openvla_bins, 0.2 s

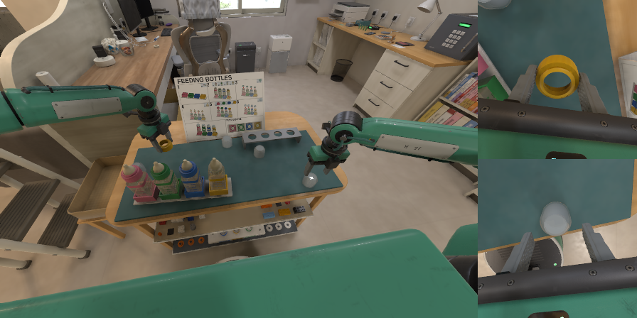R 291 47 598, 0 64 77, 100 -7 6, 67. L -310 -61 665, 0 64 77, 39 -71 59, 55. Base. Camera 1284, 0 -64 -76

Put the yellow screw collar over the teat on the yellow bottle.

128 128 128 128 128 128 155 150 118 94 127 126 126 119 128 128 128
